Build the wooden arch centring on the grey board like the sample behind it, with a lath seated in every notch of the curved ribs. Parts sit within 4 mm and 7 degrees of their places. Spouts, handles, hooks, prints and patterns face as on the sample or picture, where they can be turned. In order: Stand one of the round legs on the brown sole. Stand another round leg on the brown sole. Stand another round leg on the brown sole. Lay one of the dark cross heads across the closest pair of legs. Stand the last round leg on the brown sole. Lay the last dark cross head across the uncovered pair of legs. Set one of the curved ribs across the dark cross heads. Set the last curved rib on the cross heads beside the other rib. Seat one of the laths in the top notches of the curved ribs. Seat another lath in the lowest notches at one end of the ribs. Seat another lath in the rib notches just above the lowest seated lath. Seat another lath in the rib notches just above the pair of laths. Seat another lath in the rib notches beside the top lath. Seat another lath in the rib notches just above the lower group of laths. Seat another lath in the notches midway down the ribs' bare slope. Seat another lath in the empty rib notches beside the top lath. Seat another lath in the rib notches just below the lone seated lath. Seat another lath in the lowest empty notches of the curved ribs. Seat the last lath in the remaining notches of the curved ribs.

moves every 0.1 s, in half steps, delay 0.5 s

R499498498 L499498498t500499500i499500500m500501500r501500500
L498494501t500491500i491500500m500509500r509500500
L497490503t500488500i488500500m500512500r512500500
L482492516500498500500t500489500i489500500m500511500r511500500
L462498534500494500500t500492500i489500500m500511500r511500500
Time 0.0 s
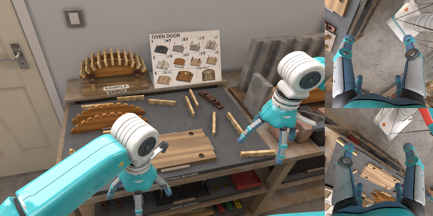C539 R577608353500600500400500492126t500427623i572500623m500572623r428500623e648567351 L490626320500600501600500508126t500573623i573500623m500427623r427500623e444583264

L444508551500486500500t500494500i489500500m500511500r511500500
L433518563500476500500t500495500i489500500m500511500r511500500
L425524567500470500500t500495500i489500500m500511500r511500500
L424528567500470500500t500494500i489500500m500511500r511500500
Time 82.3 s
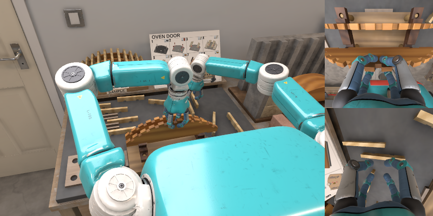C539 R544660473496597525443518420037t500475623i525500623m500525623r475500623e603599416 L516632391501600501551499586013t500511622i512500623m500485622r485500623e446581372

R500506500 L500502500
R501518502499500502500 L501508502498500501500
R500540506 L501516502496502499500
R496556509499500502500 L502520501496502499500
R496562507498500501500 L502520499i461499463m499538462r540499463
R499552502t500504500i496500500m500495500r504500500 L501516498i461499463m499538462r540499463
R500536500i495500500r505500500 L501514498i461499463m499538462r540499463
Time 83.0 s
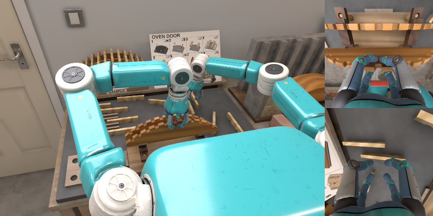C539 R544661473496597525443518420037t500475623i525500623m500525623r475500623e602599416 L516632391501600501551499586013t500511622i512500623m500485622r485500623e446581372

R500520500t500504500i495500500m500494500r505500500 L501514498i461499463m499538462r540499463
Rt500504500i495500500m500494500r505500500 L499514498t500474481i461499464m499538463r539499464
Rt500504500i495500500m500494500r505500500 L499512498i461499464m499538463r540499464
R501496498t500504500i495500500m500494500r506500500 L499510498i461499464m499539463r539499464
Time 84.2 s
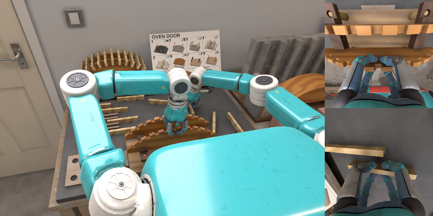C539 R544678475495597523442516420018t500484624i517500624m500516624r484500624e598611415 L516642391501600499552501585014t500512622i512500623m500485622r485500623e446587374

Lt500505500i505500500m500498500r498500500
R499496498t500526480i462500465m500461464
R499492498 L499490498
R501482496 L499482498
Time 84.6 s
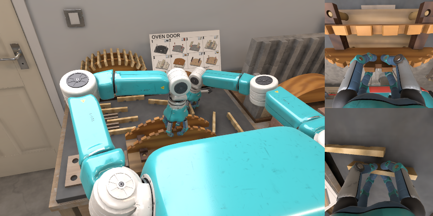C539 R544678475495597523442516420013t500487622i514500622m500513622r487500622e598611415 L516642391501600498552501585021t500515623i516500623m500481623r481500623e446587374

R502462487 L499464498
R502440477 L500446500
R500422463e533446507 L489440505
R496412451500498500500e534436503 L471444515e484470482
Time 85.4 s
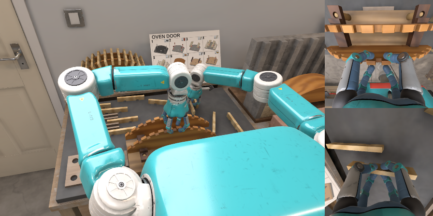C539 R544671473495597523442516420013t500487621i514500622m500513623r487500622e602606416 L516635392501600498552501585033t500523623i523500623m500477623r477500623e446584373

R474424424 L410518549506500507500
R471430421500498500500 L414528547506498507500
R468438418499496498500 L416538547506498507500
R465444414e477456484 L417546544504500507500
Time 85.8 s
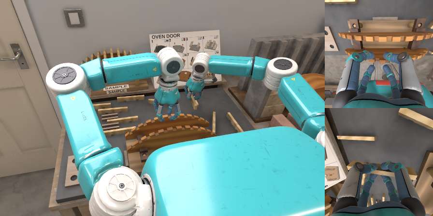C539 R542652461495597524443517419013t500487621i514500622m500513623r487500622e608593416 L505627398499600500552501585033t500523623i523500623m500477623r477500623e440580368

R464450410500498500500 L422552541504500507500
R461454407500498500500 L428558539506500507500
R459464406 L433566536506500507500
R456474404500498500500t500525481i461501464m501461463r538501465 L440572532506500507500
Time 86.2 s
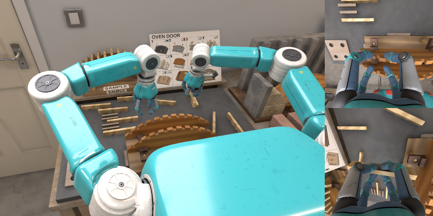C539 R536636445494597524444517419013t500487621i514500622m500513623r487500622e608583414 L485631409495600503552500586036t500525623i525500623m500475623r475500623e431583363

R457486406500498500500e452478478 L457570523505500505500
R460498410500498500500e450482477 L475558513504500505500
R466510424e455492482 L489538505
R476518444 L496520501
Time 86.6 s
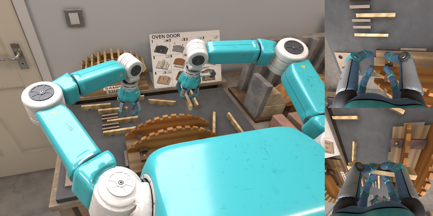C539 R528626426494597524446517418013t500487621i514500622m500513623r487500622e602574410 L468642418490599507551500586037t500525623i525500623m500475623r475500623e426590360

R487518470
R497514488
hold
R500500500500498500500
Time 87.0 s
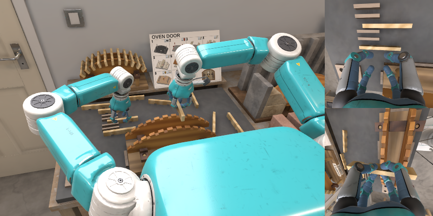C539 R518623407494597524447518417013t500487621i514500622m500513623r487500622e592569405 L458657424486599509551499586037t500525623i525500623m500475623r475500623e424597360

hold
Ri461501464m501461464r538501465 L501498498
hold
hold
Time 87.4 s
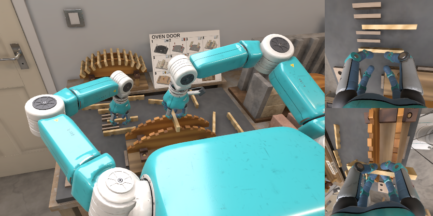C539 R514627399494597524447518417013t500487621i514500622m500513623r487500622e587570404 L457660424485598510551499586037t500525623i525500623m500475623r475500623e424599360

hold
R502502499498500501500i461501464m501461464r538501465 L500504500
R501508502496500501500i461501464m501461464r538501465 L498516501
R501516502494498502500i461501464m501461464r538501465 L496538501501498498500
R500520500492498502500i461501464m501461464r538501465 L493558504
R501520498i461501464m501461464r538501465 L494562502
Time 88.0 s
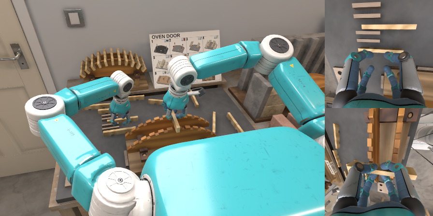C539 R514627399494597524448518416013t500487621i514500622m500513623r487500622e587570404 L457660424485598510551499586037t500525623i525500623m500475623r475500623e424599360

R501518498i461501464m501461464r538501465 L498554501t500497500i496500500m500503500r503500500
R499518498i461501464m501461464r538501465 L499536498t500496500i495500500m500504500r504500500
R499516498i461501464m501461464r538501465 L499518498t500496500i495500500r504500500
R501512498i461501464m501461464r538501465 L499506498t500496500i495500500m500504500r504500500
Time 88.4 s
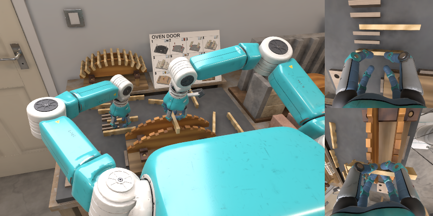C539 R514630400493598521449514415013t500487621i514500622m500513623r487500622e588572405 L457667425486599510551498586037t500525623i525500623m500475623r475500623e424601360

R501508498t500520487i468501475m501468475r531501476 Lt500496500i495500500m500504500r504500500
Rt500507497i487501494m501487494r512501494 Lt500496500i495500500m500504500r504500500
R501500498t500499500i501500500m500501500r499500500 Lt500496500i495500500m500504500r505500500
Rt500498500i502500500m500502500r498500500 Lt500496500i495500500m500504500r505500500
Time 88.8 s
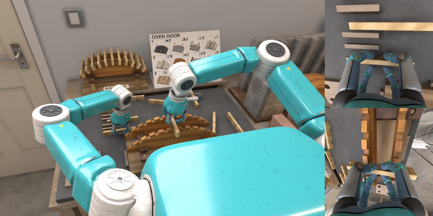C539 R514635400492598519449513415013t500487621i514500622m500513623r487500622e588575407 L456677425486599510551498586031t500522623i522500623m500477623r478500623e425607361

Rt500498500i503500500m500503500r497500500 Lt500496500i499500499m500504500r499500500
Rt500497500i504500500m500504500r497500500 Lt500495497i490500495m500508496r509500495
R499498498t500494500i505500500m500507500r494500500 Lt500483489i473500482m500525484r526500483
Rt500493500r494500500 Lt500474481i462500468m500536470r538500469
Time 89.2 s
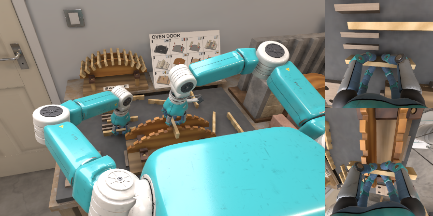C539 R514636400492598520449513415015t500486622i515500622m500514623r486500623e588576407 L456678425486598510551498586022t500517623i517500623m500482623r482500623e425608361

Rt500497501m500504500 Lt500473479i461500464m500538466r539500465
Rm500501500r498500501
R502490499 L500492500
R502482499 L501482498t500475481
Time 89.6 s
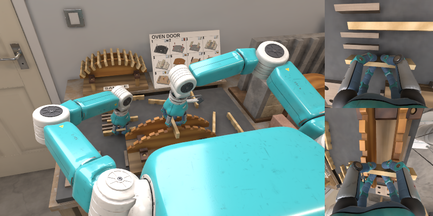C539 R514636400492598519449513415023t500482622i519500623m500518623r482500623e588577407 L456678425486599510551498586016t500514622i514500623m500484623r484500622e425608361

R501462498 L502466493499496498500i462500465r538500466
R502442499 L503454489500490494500
R513438509e517468493 L504452484502482487500
R529448521499502498500t500497500i503500500m500503500r497500499 L503456482501474483500
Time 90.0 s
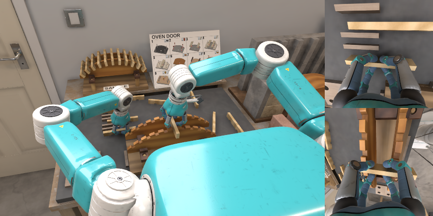C539 R514636400492598519449513415031t500478623i522500623m500522623r477500623e587577407 L456678425486598510551498586013t500512621i513500622m500485622r485500622e425608361

R553472539496508499500 L503462482501470481500
R572500554494514500500r498500500 L503464480501470481500
R580520562492516500500 L503466480498470480500
R580530562492518500500e581524521 L504466478498468480500
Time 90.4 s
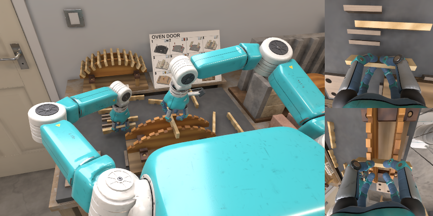C539 R515627400492598519449513415031t500478623i522500623m500522623r477500624e588573406 L456671424489599510546497589013t500512621i513500622m500485622r485500622e424605360

R578538561491518498500e575526516 L504468478496468480500
R577542559491518498500e572532513 L504466478496470480500
R577546557491518498500e567530508 L504468476494470479500e484486471
R575548558491518498500e562532505 L505470474494470479500
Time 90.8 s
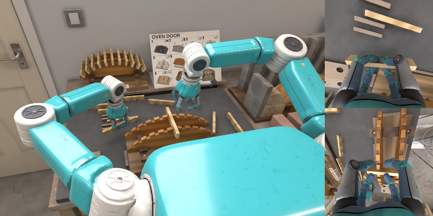C539 R527624410494598516443510419037t500475623i524500623m500525623r475500623e599571408 L457663420501600509525491596013t500512621i513500622m500485622r485500622e419602355

R572550556493518498500 L505470474493470481500
R572556554493518498500 L505472474492470479500
R569560553493518498500 L505472474490470480500
R564562548493518498500 L505472474490472480500
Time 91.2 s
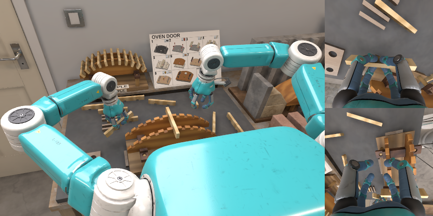C539 R544633423496599510432505427037t500475623i525500623m500525623r475500623e616577412 L458657416514599509501491600013t500512621i513500622m500485622r485500622e415600349

R551560540495514497500 L506472471488472480500
R535554528495510497500 L506474469488472480500
R518536513 L506478469486472481500t500476482i462499465m500538465r538499467
R507518502 L506480469486472481500i462499465r538499467
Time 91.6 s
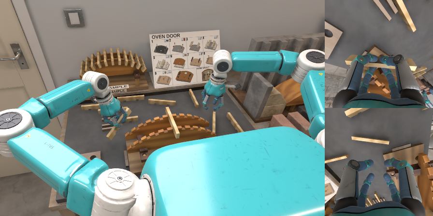C539 R560645435498600504423502436037t500475623i525500623m500525623r475500623e629585413 L459651410527596508477498597013t500512621i513500622m500485622r485500622e411598343

R501504498 L509480466484474482500i462499465r538499467
R499500498 L509482466484474480500i462499465r538499466
R499498498 L509486466482474480500i462499465r538499466
L509490466482474482500i462499465r538499466
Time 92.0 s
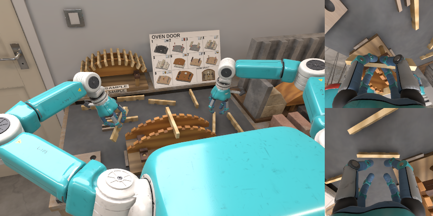C539 R570658443500600500417500444037t500475623i525500623m500525623r475500623e634593413 L461646404540591507458511590013t500512621i513500622m500485622r485500622e408596336

L510494464482476482500i462499465r538498466
L513498465482476482500i462498465m500538464r538498466
L515506471483480484500i462498465r538498466
L515512479487486489500i462498465r538498466
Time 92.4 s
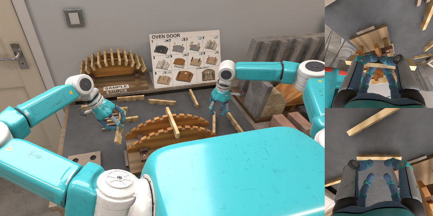C539 R570660443500600500417501444037t500475623i525500623m500525623r475500623e635594413 L463642397552585506443529577014t500512621i513500622m500485622r486500622e406595329

L513512488494494493500i462498465r538498466
L511508495i462498465r538498466
Li462498465r538498466
L502500499i462498465r538498466
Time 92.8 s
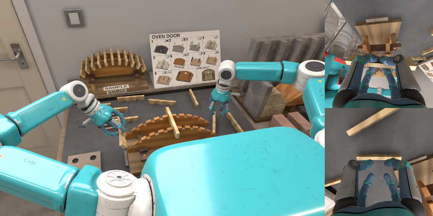C539 R570660443501600500417501444037t500475623i525500623m500525623r475500623e635594413 L466642390561579505436546561014t500512621i513500622m500485622r486500622e404595322

Li462498465r538498466
Li462498465r538498466
Li462498465r538498466
Lt500476483i462498465r538498466
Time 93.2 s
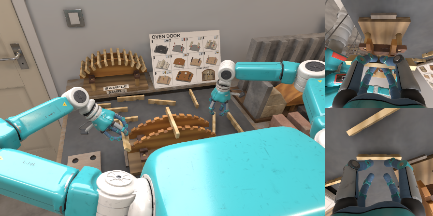C539 R570660443500600500417501444037t500475623i525500623m500525623r475500623e635594413 L468644388565576505435551556014t500512621i513500622m500485622r486500622e404596321

Li462498465r538498466
Li462498465r538498466
Li462498465r538498466
R499506498 L502502499499500498500i462498465r538498466
R499518498501500502500e500502500 L506508500499502496500i462498465r538498466
R499540498 L511516503501502496500i462498465m499538463r538498466
R499558498501502502500 L513518502501502496500i462498465r538498466
R499564498 L513516502i462498465r538498466
R499554498501500502500t500504500i497500501m500496500r505500500 L513512502i462498465r538498466
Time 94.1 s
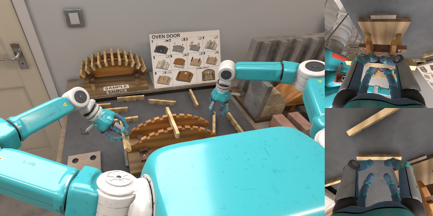C539 R570660443500600500417501444037t500475623i525500623m500525623r475500623e635594413 L468644389565576505435551556014t500512621i513500622m500485622r486500622e404596321

R499536498t500505500i496500501m500495500r506500500 L513512501i462498465r538498466
R499520498t500505500i496500500m500495500r506500500 L512512499t500477483i462498465r538498466
R500506500t500505500i494500500m500495500r506500500 L508508500i462498465r538497466
Rt500505500i494500500m500495500r506500500 L506504500t500482488i469498476m499532474r531498476
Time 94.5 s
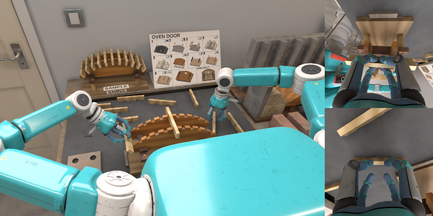C539 R570670443499600500417500444037t500475623i525500623m500525623r475500623e634598414 L471648389567574504438554557014t500512621i513500622m500485622r486500622e404598323

Rt500505500i494500500m500495500r506500500 Lt500493497i488499494m500513494r512499494
Rt500505500i494500500m500495500r506500500 L502496499t500501500i501500500m500499500r499500500
Rt500500499i498500499m500494500r501500499 L502496499t500502500i502500500m500498500r498500500
Rt500507496i489500494m500490495r512500494 Lt500503500i503500500m500497500r497500500
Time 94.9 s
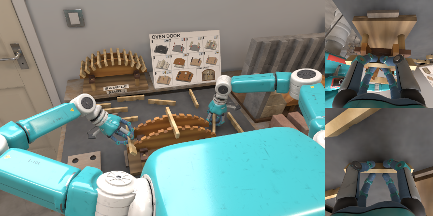C539 R570678443499600501417499444027t500480623i521500623m500521623r480500624e633603414 L473651390567574503438554557014t500512621i513500622m500485622r486500622e404600325

Rt500519488i473500482m500474482r528500481 Lt500503500i504500500m500496500r497500500
Rt500529480i462500468m500463467r539500466 Lt500506500i507500500m500495500r495500500
Rt500529478i461500464m500462465r540500463 Lt500507501i507500500m500495500r495500500
Lt500505501m500498500r497500500
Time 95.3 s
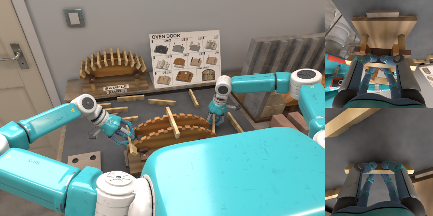C539 R570678443499600501417499444019t500484624i516500624m500516624r484500625e633603414 L473651390567574504438554557017t500514622i514500623m500484623r484500623e404601325

Lt500502501i502500501m500499501r499500501
hold
hold
R499492498 L497494497
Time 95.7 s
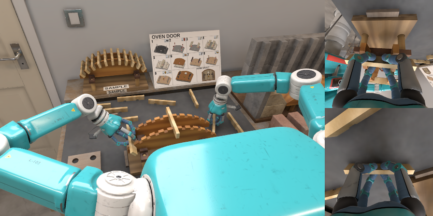C539 R570678443499600501417499444014t500487622i514500623m500513622r487500623e633603414 L474651390567574503438554557027t500519622i519500622m500479622r480500622e404601325

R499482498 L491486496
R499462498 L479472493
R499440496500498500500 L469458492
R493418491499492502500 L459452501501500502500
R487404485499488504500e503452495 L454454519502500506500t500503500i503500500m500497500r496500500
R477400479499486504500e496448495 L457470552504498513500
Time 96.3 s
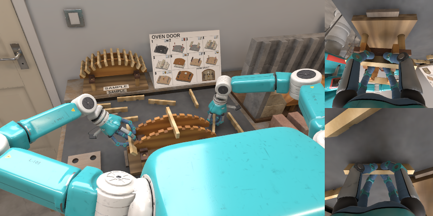C539 R570678443499600500417499444013t500487622i514500622m500513622r487500623e633603414 L473651390567574503438554557032t500523623i523500623m500477623r478500623e404600325

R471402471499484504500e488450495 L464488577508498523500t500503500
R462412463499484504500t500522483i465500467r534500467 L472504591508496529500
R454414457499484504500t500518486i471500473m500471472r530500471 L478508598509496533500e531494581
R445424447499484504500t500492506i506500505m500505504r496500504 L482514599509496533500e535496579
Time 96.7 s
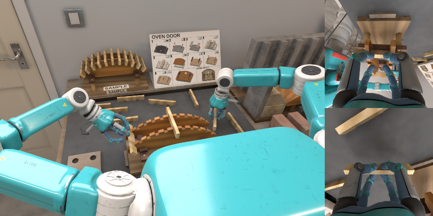C539 R569666442498600500418498442013t500487622i514500622m500513622r487500623e635598414 L467644390567574504438553557032t500523623i523500623m500477623r478500623e404597321

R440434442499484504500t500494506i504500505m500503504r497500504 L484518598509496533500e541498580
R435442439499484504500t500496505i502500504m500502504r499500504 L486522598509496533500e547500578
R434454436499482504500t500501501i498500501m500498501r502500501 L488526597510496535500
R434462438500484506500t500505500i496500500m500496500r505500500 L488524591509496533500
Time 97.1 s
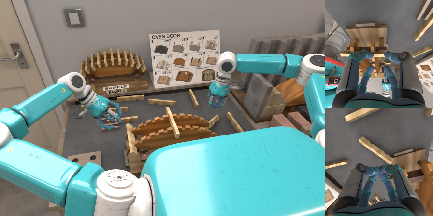C539 R563646437494600499426496433000t500495617i505500618m500506619r495500619e633587413 L458641405555583508430541558038t500526623i525500623m500475623r474500623e407596331

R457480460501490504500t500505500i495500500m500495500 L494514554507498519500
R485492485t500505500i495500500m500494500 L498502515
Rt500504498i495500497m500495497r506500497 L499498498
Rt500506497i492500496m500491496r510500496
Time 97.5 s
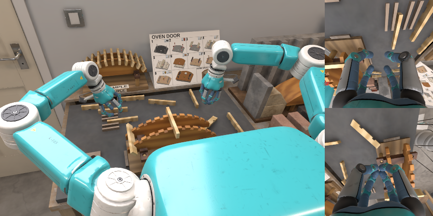C539 R550631425491600498434493425007t500489623i509500623m500510623r492500623e625580412 L454645426534593515421519558038t500526623i526500623m500474623r474500623e416596349

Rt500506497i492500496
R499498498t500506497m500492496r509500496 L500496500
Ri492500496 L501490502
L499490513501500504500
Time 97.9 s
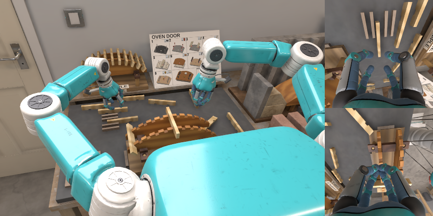C539 R540627417489599498441492420003t500492624i507500625m500508625r493500625e618578412 L452649439519596519418505557038t500526623i526500623m500474623r474500623e423596359

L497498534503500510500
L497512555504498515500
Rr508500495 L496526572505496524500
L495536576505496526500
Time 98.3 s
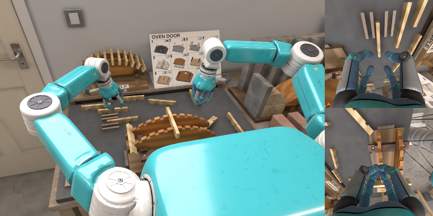C539 R540627417489599498441492420002t500492624i507500624m500508625r494500625e618578412 L452649439519596520418505557038t500526623i526500623m500474623r474500623e423596359

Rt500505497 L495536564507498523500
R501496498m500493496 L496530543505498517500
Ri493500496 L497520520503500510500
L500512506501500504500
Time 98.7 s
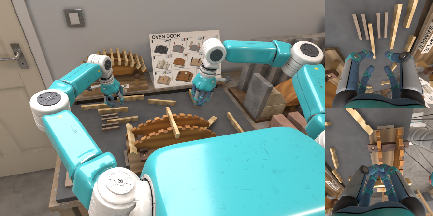C539 R540627417489599498441492420002t500492624i507500624m500508624r494500625e618578412 L451650446513597521418499557038t500526623i526500623m500474623r474500623e429597364

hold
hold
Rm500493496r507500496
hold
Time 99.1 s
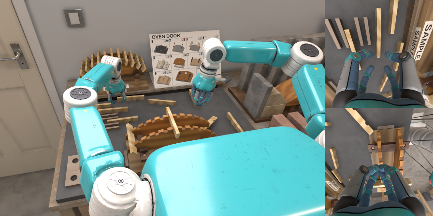C539 R540627417489599498441492420002t500492624i506500624m500508624r494500624e618578412 L450658460497597524418484555038t500526623i526500623m500474623r474500623e444601375

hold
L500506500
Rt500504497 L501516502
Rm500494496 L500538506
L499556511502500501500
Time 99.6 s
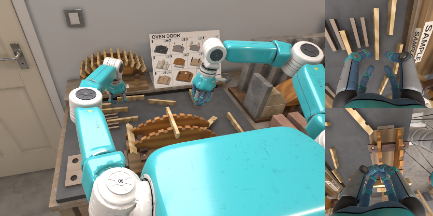C539 R540627417489599498441492420002t500492624i506500624m500508624r494500624e618578412 L450660461496597524418483555038t500526623i526500623m500474623r474500623e446602376

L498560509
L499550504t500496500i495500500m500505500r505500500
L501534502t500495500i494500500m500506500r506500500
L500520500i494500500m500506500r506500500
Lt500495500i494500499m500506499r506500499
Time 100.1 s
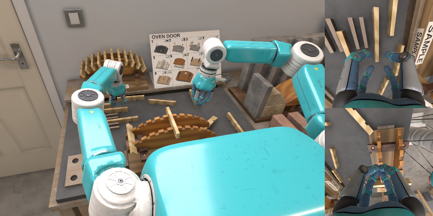C539 R540627417489599498441492420003t500492623i506500624m500508624r494500624e618578412 L449664462496597524418483555038t500526623i526500623m500474623r474500623e448605377

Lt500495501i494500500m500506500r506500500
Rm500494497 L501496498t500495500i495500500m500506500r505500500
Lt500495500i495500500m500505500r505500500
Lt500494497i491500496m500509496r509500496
